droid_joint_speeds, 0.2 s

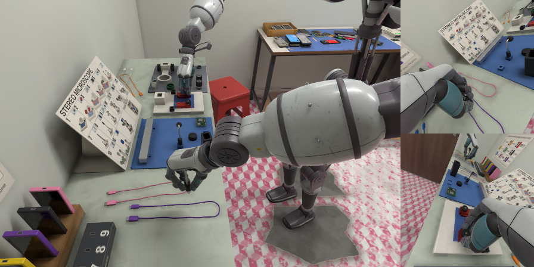R joints 87 68 -106 101 97 -28 -29, 604 -330 858, -1 -1 -100, 61 80 -1, 16, tips 21 39 153, 34 77 154, 9 74 154. L joints 102 49 -118 85 98 -25 -9, 778 270 913, 0 0 -100, -78 63 0, 5, tips 22 -44 152, 34 -67 154, 9 -71 153. Torso joints 546. Base. Camera 881 694 1478, -24 -72 -65, -95 32 -1

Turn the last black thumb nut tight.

[0.19, 0.04, -0.32, 0.25, -1.54, 0.24, 2.12, 0.99, 0.000, 0.000, 0.000, 0.000, 0.000, 0.000, 0.000, 0.000, 0.000, -0.02, -0.01, 0.00, -0.02, 0.02, 0.00, -0.02, 1.00, 0.000, 0.000, 0.000, 0.000, 0.000, 0.000, 0.000, 0.000, 0.000, 0.003, 0.000, 0.000, 0.00]
